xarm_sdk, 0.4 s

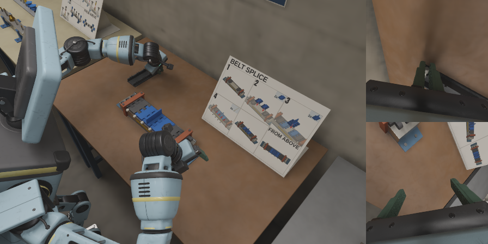R 532 -294 1040, 49 -4 -87, 86 -16 49, 100. L 727 339 908, 33 36 -87, -88 -23 -42, 9. Base. Camera 292 -673 1789, 32 56 -76, 87 -49 0
right.set_servo_cartesian([532.5, -294.0, 1040.2, 150.7, -2.7, 80.8])
right.set_gripper_position(770)
left.set_servo_cartesian([726.8, 339.0, 907.7, -154.1, 13.9, -68.5])
left.set_gripper_position(73)
base.move(0.0, 0.0, 0.0)

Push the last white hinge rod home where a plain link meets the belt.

left.set_servo_cartesian([720.8, 330.9, 928.8, -153.3, 14.6, -71.3])
left.set_gripper_position(3)
base.move(-0.2, -0.1, 0.0)
